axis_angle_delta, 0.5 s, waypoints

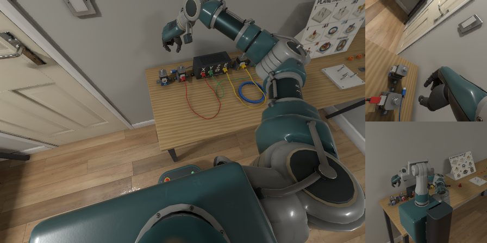R 673 -130 170, 27 -14 -95, 40 92 -2, 14, tips 16 27 125, 15 67 125, 6 44 74, -10 40 66, -21 39 60. Base. Camera 113 -20 563, 40 -11 -91, -27 -96 0

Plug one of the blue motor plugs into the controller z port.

position: 2.7 -3.0 -2.0; rotation: 0.44 0.59 -0.68 34.1; gripper: 1.4; thumb: 0.0 0.0 0.0; index: 0.0 -0.1 0.0; middle: 0.0 0.0 0.0; ring: 0.0 0.0 0.0; little: 0.0 0.0 0.0
base: 0.0 0.0 0.0
